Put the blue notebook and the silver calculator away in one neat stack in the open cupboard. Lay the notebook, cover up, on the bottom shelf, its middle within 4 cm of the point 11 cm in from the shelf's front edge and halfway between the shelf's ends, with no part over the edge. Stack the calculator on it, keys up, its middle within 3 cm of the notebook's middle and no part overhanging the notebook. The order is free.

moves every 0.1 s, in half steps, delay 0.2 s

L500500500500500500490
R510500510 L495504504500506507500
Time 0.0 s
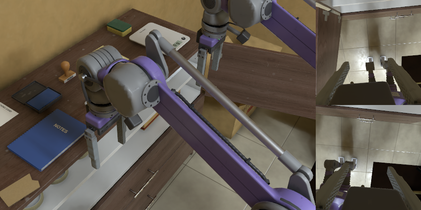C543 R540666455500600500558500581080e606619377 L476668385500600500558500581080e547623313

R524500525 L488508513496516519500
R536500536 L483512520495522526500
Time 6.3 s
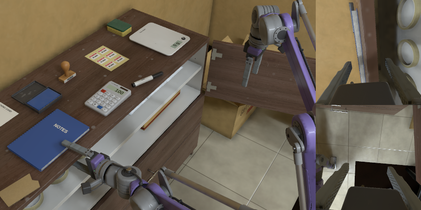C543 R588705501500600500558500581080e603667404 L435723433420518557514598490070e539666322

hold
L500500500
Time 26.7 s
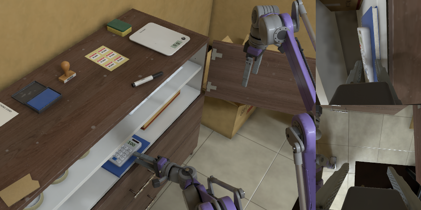C543 R588705501500600500558500581080e603667404 L485790482420521557517598488027e545713369

L466500522
L479500515
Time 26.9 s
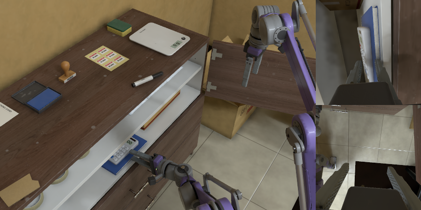C543 R588705501500600500558500581080e603667404 L481790484420521557517598487027e544716370

hold
hold
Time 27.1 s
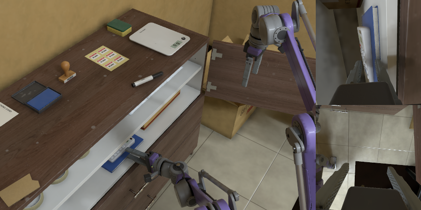C543 R588705501500600500558500581080e603667404 L477790487420521557517598487027e543718370

hold
L518496489
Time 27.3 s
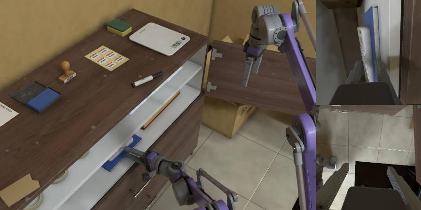C543 R588705501500600500558500581080e603667404 L477790488420521557517598487027e542719370

L539492474500500500540
L557482463500500500540
L565474456500500500540
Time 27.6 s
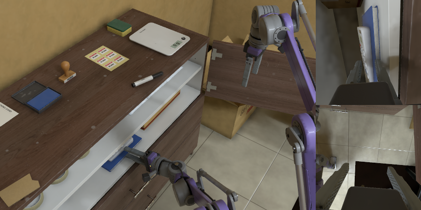C543 R588705501500600500558500581080e603667404 L478789487420521557517598487027e543718370

L567466453500500500540
L565460456500500500539
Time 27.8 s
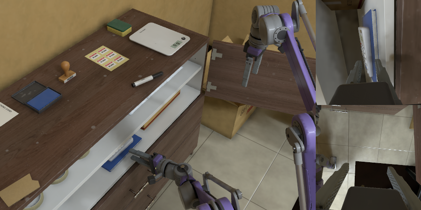C543 R588705501500600500558500581080e603667404 L484788483420521557517598488027e544713369

L554462463
L540470472
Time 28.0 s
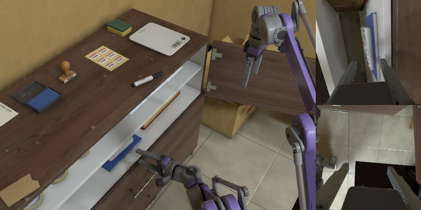C543 R588705501500600500558500581080e603667404 L491784477421521557517598488055e547706367

L521484485
L506496495
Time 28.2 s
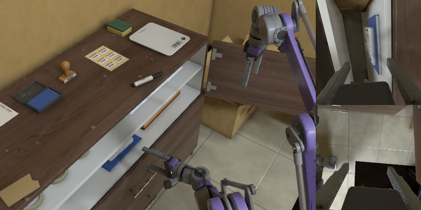C543 R588705501500600500558500581080e603667404 L497780473421521557517598488080e549700364

hold
hold
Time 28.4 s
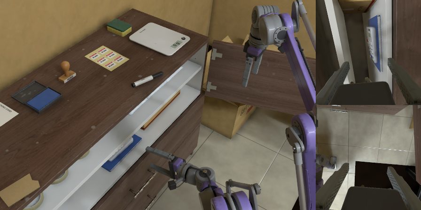C543 R588705501500600500558500581080e603667404 L500778471421521557517598488080e550697363

hold
hold
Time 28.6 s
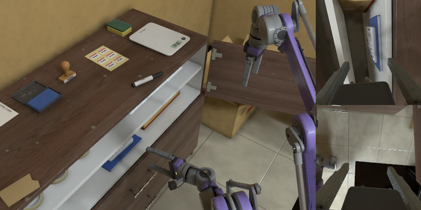C543 R588705501500600500558500581080e603667404 L500778471421521557517598488080e550697363

hold
hold
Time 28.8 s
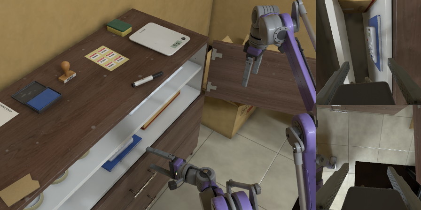C543 R588705501500600500558500581080e603667404 L500778471421521557517598488080e550697363

hold
hold
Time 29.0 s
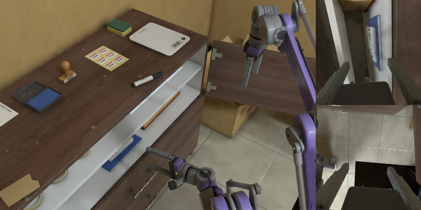C543 R588705501500600500558500581080e603667404 L500778471421521557517598488080e550697363

hold
hold
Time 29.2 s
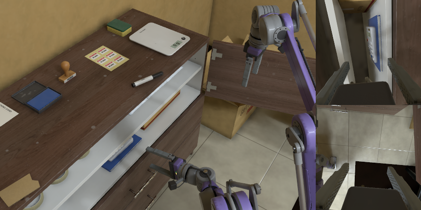C543 R588705501500600500558500581080e603667404 L500778471421521557517598488080e550697363

done
